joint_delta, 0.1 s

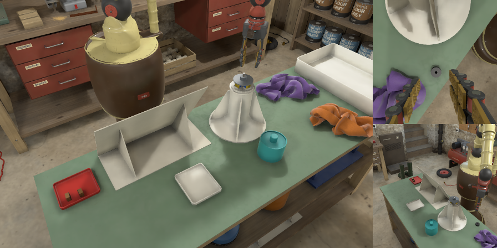R joints -46 19 28 87 0 46 -81, 447 426 987, 0 -1 -100, -80 -60 1, 48. Torso joints 257. Camera 1241 -362 1637, -63 36 -68, 51 86 -2

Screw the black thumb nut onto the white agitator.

R481531522494504450416500
